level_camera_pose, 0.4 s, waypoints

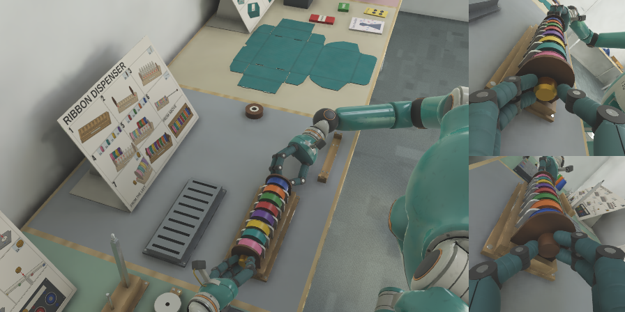R 118 918 889, -57 19 -80, -64 -70 30, 15, tips 0 -16 144, 12 16 146, -12 17 146. L 12 914 627, 48 28 83, 76 -61 -23, 22, tips 0 20 146, 12 -19 147, -12 -20 147. Base. Camera 1750, 0 68 73, 100 1 0
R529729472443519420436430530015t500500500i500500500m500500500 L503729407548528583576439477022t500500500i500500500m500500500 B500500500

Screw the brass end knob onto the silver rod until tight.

R530729472445521419429438533000t500519491i500487495m500483492 L503729407545528584581447474003t500471485i500522490m500522490
